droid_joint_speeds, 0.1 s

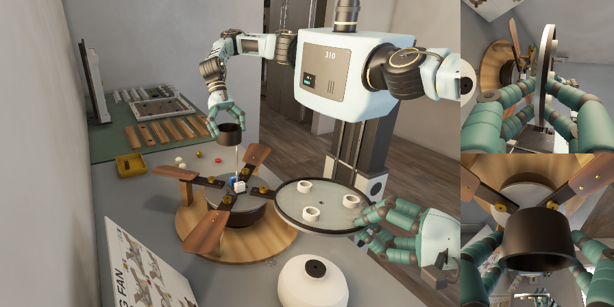R joints 95 75 -105 131 -72 53 48, 362 -132 253, 1 58 -81, -100 2 0, 74, tips 19 -45 131, 19 45 131, -19 45 131, -19 -44 131. L joints 53 101 -85 84 1 82 -120, 371 429 296, 36 -91 -23, 8 -21 97, 0, tips 19 10 129, 19 -5 130, -19 -7 129, -19 9 130. Torso joints 803. Base. Camera 744 684 631, -38 -80 -46, -90 43 -1

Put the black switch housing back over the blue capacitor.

[0.28, -0.69, 0.35, -0.17, 0.16, 0.12, 0.70, 0.47, 0.000, 0.000, 0.000, 0.000, 0.000, 0.000, 0.000, 0.000, 0.000, 0.000, 0.000, 0.000, 0.00, 0.01, 0.00, 0.01, 0.00, 0.00, 0.00, 1.00, 0.000, 0.000, 0.000, 0.000, 0.000, 0.000, 0.000, 0.000, 0.000, 0.000, 0.000, 0.000, 0.000, 0.000, 0.000, 0.00]
